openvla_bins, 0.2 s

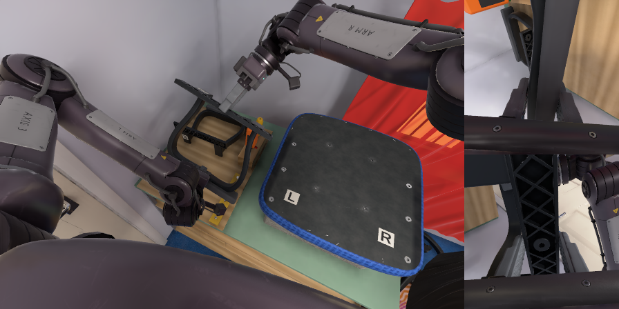R -13 -120 523, -65 71 29, -17 23 -96, 41. L -101 63 668, 5 -30 95, -50 82 29, 31. Base. Head 17 55. Camera 846, 0 -57 -82

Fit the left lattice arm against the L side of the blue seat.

128 128 128 128 128 128 73 128 128 128 127 128 129 161 128 128 128 128 128
